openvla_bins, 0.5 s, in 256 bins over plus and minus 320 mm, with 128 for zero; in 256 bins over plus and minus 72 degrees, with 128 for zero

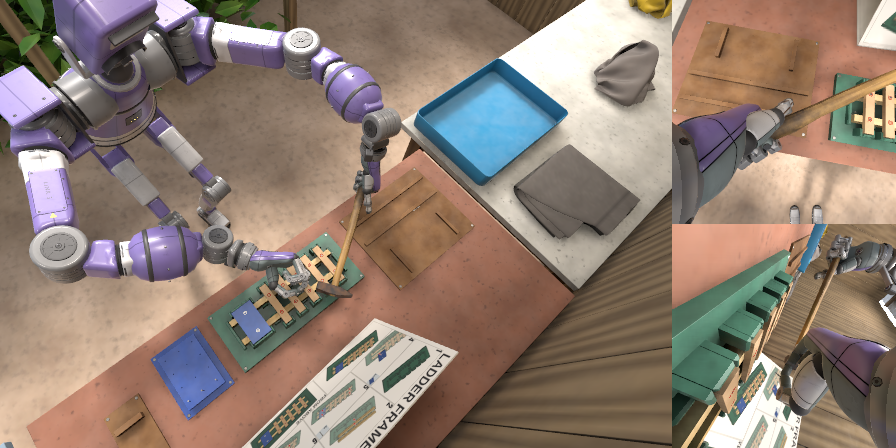R -81 163 889, 53 84 -14, 84 -49 25, 0, tips 17 39 106, 19 50 107, 7 44 67, -10 41 60. L 28 -82 1033, -74 39 54, -66 -54 -52, 0, tips 64 -96 79, 22 -38 63, 6 -41 52, -12 -41 47. Base. Camera 1770, 8 -42 -90

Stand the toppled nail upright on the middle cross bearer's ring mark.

137 129 140 126 129 124 0 128 129 128 128 128 128 128 128 128 128 128 128 128 128 128 128 128 128 0 128 128 128 128 128 128 128 128 128 128 128 128 128 128 128
